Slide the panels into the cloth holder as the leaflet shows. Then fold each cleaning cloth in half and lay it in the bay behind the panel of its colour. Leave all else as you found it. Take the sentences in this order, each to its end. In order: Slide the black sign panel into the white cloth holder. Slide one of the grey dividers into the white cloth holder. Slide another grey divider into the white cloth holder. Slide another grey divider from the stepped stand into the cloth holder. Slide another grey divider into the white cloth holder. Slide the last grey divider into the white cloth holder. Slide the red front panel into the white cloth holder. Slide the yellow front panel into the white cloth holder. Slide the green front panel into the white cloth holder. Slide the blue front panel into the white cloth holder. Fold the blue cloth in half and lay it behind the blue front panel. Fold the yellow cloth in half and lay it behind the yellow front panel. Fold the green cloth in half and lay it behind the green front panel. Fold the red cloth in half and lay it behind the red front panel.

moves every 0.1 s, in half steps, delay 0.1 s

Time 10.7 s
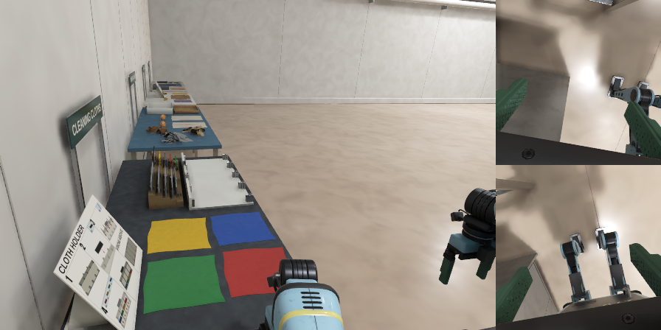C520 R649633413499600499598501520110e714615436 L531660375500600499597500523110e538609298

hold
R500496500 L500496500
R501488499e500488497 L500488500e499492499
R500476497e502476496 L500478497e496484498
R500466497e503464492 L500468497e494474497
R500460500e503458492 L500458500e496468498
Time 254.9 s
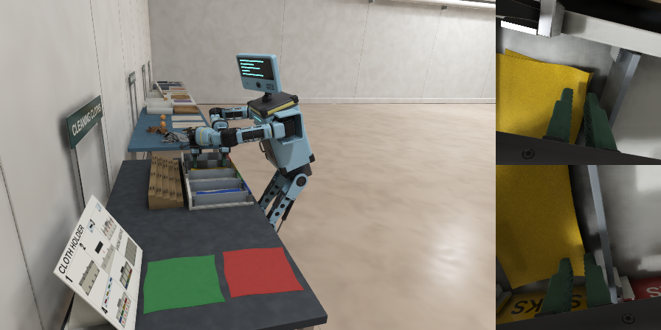C520 R465674732502600491475509596014e445605810 L420675721502600491475509597014e478611676

R501446499501500501500 L502444496503500500500
R502444493 L502446493
R503446486504500502500 L503448486504500502500
R505448482506500500500 L505446482506500500500
R505450479506500500500 L506448480506500500500e505472468
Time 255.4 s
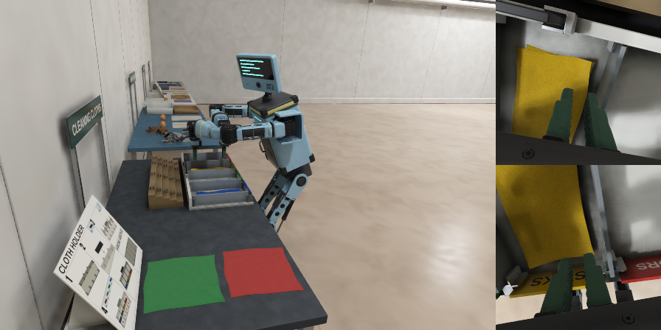C520 R466659730501600493475507597014e444597807 L420660718501600494475506597014e478605670

R505450479507500502500 L506448480504500502500e505470468
R506448480507500502500 L506448480506500503500
R505452482506500500500 L505452482507500502500
R503460483504500502500 L503460486
R503472489 L503472489503500500500
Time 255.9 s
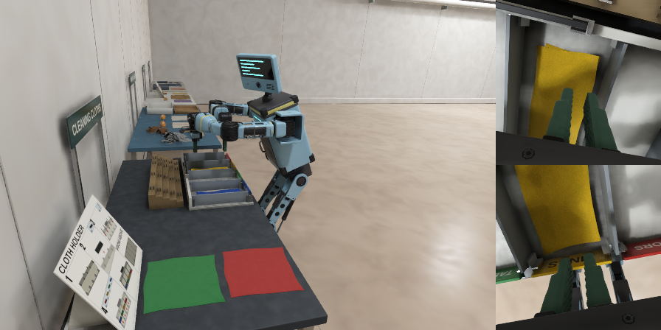C520 R467645725500600498475502597014e445589799 L422647713500600499475501597014e479599662

R502484496 L502484493
hold
R500500500
hold
hold
hold
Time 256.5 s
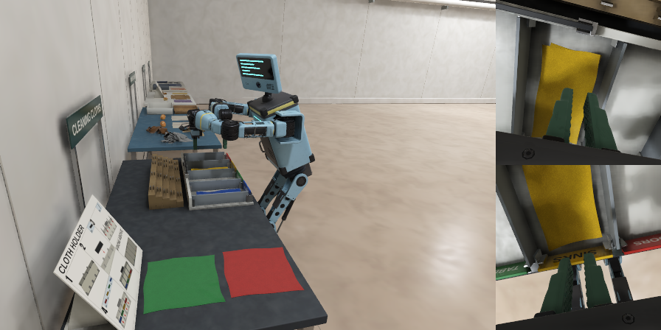C520 R468643724500600499475501597014e445587798 L422644712500600500475500597014e480598661

B500502500
B501504500
B502506500
B502507500
B502509500
B502511500
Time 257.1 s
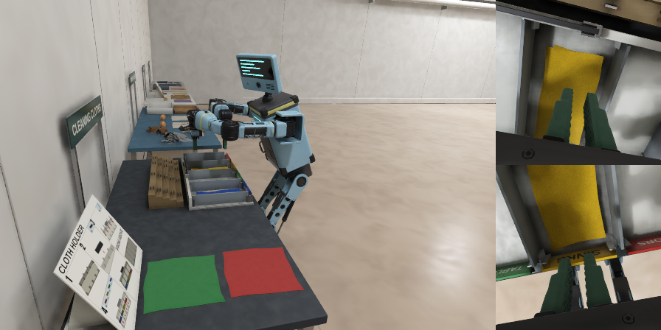C520 R467643721500600499475501597014e445587794 L422644709500600500475500597014e480598657

B502512500
B503514500
B503515499
B504517499
B504518500
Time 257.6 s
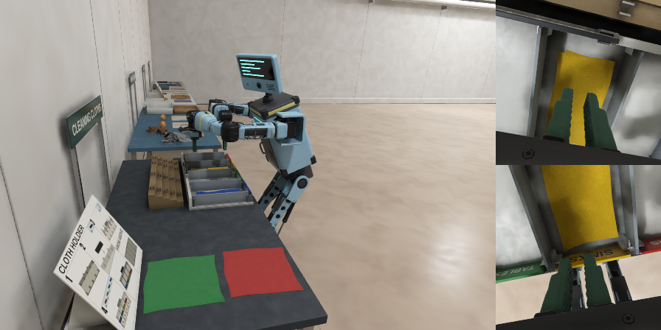C520 R468643713500600499475501597014e446587786 L423644702500600500476500597014e480598650

L500500500 B504519500
B504521500
B505523500
B505524500
B505525499
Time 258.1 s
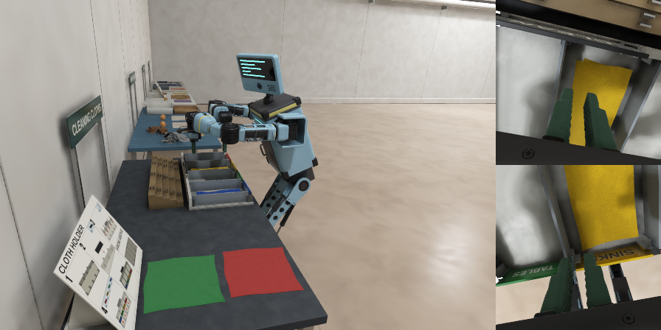C520 R469643702500600499475501597014e446587774 L423644690500600500475500597014e481598638

B506526499
B506528500
B506529500
B506530499
B507531499
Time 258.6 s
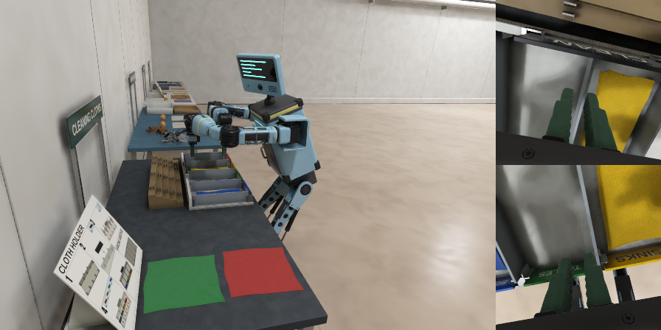C520 R469643686500600499475501597014e447587759 L424644675500600500476500597014e481598622

B507532500
B507533500
B507534500
B507535499
B508536499
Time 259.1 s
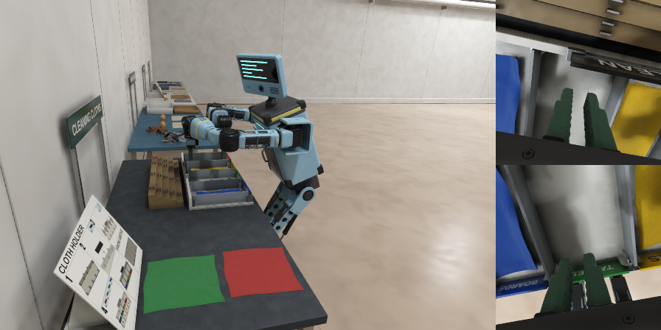C520 R470643668500600499475501597014e448587740 L425644657500600500476500597014e482598603

B508537499
B508537500
B508538500
B508538500
B508539499
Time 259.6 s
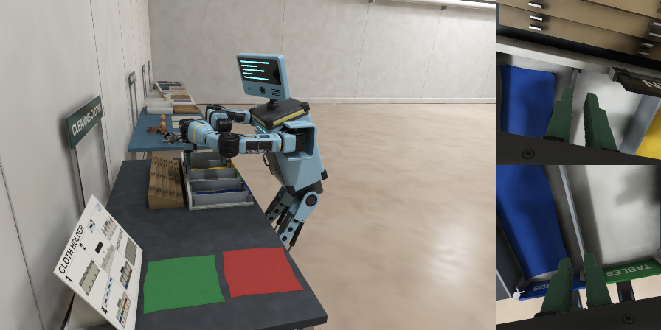C520 R471643647500600499476501597014e449587719 L425644636500600500476500597014e483598582

B508540499
B509540499
B509540500
B509540500
B508540499
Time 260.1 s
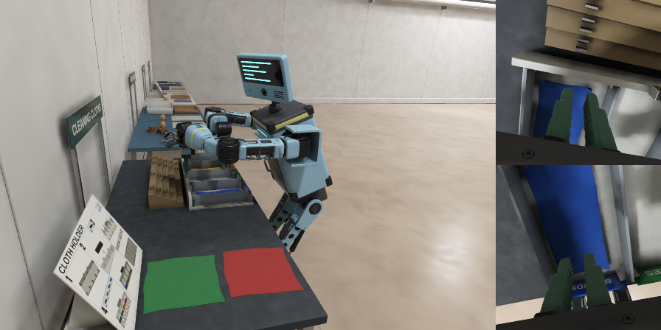C520 R472643625500600499476501597014e450587697 L426644614500600500476500597014e483598560

B508540499
B509541500
B509541500
B509541499
B508541499
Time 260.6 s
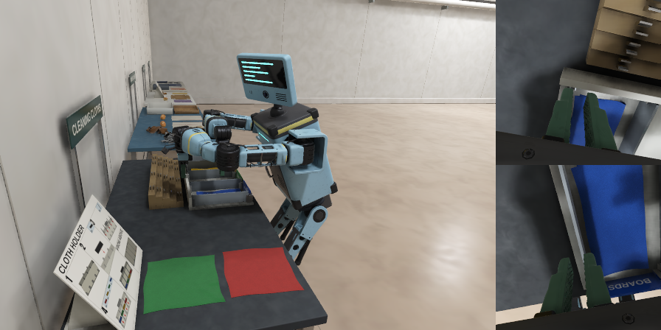C520 R472643602500600499476501597014e451587674 L427644591500600500476500597014e484598537

B508540499
B508540500
B509540500
B509539499
B508538499
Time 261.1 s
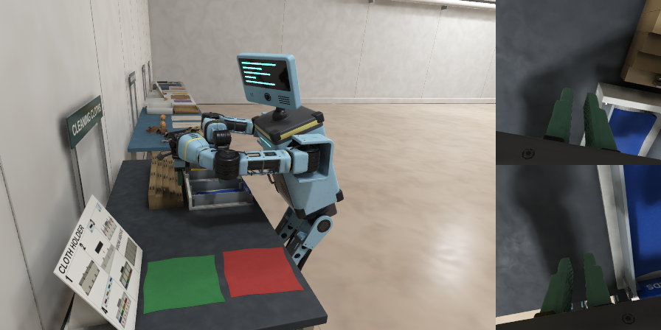C520 R473643580500600499476501597014e452587652 L428644569500600500477500597014e485598515

B508538500
B508538500
B508537499
B508536499
B508535500
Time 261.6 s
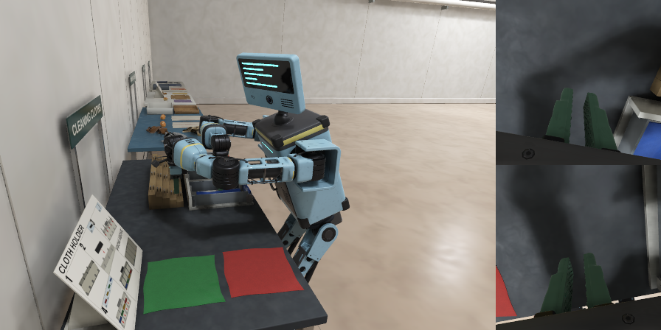C520 R474643559500600499477501597014e453587632 L428644548500600500477500597014e485598494

B507535500
B507534499
B507532499
B507531500
B506531500
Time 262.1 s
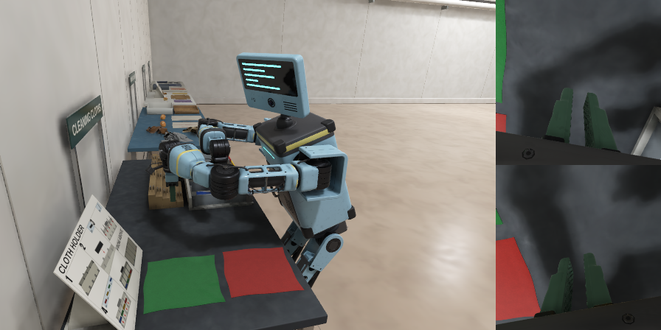C520 R475643538500600499477501597014e453587613 L429644528500600500477500597014e486598476

B506530499
L501500499 B506528499
B506527500
B505526500
B505524500
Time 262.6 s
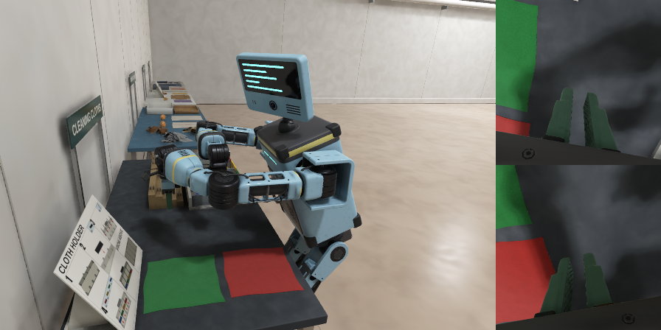C520 R475643524500600499477501597014e454587597 L429644513500600500477500597014e486598460

B505523500
B505522500
B504521499
B504519499
B504517500
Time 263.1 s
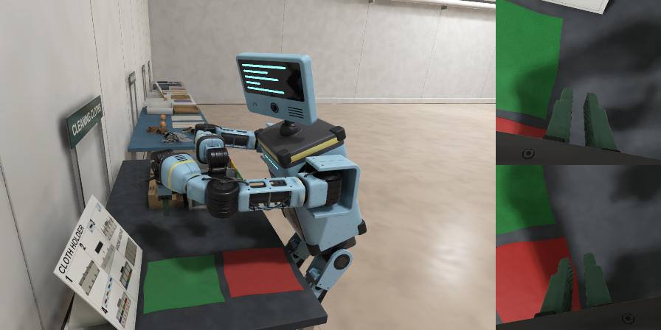C520 R475643512500600499477501597014e455587585 L430644501500600500477500597014e486598448

B503516500
B503514500
B503513500
B503511500
B502510500
